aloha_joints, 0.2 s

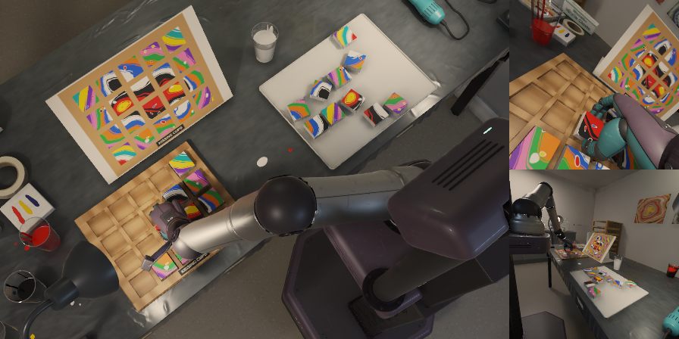R joints -76 58 -10 90 118 -28 -61, 343 481 47, 0 0 -100, 99 14 0, 45, tips 15 16 124, 24 76 125, 7 76 125, -10 43 55, -22 42 51. Torso joints 709. Base. Camera -64 463 1448, 29 -17 -94, -51 -86 0
[-1.324, 1.013, -0.167, 1.579, 2.068, -0.492, -1.071, 0.47, 0.015, 0.016, 0.124, 0.024, 0.076, 0.125, 0.007, 0.076, 0.125, -0.010, 0.043, 0.055, -0.022, 0.042, 0.051, 0.709, 0.000, 0.000, 0.000]

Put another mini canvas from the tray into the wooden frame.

[-1.325, 1.016, -0.169, 1.579, 2.066, -0.490, -1.068, 0.32, 0.016, 0.030, 0.122, 0.023, 0.069, 0.124, 0.006, 0.069, 0.124, -0.010, 0.043, 0.055, -0.022, 0.042, 0.051, 0.709, 0.000, 0.000, 0.000]
